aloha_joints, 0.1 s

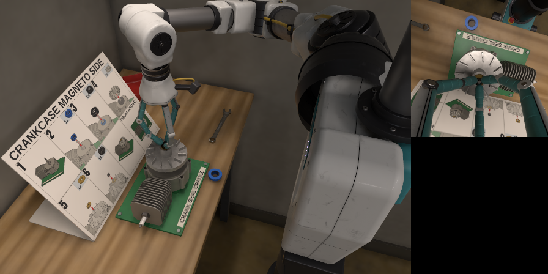R joints 55 59 -54 121 -103 103 158, 384 -213 166, -1 1 -100, 23 97 1, 8, tips 0 -11 199, 10 5 200, -8 5 199. Torso joints 433. Base. Camera 81 346 815, 23 -67 -71, -94 -33 0
[0.952, 1.023, -0.941, 2.112, -1.793, 1.791, 2.765, 0.05, 0.000, -0.011, 0.199, 0.010, 0.005, 0.200, -0.008, 0.005, 0.199, 0.433, 0.000, 0.000, 0.000]

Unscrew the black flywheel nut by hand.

[0.986, 1.030, -0.984, 2.107, -1.781, 1.776, 2.289, 0.00, 0.000, -0.003, 0.196, 0.000, 0.000, 0.196, 0.000, -0.001, 0.196, 0.433, 0.000, 0.000, 0.000]
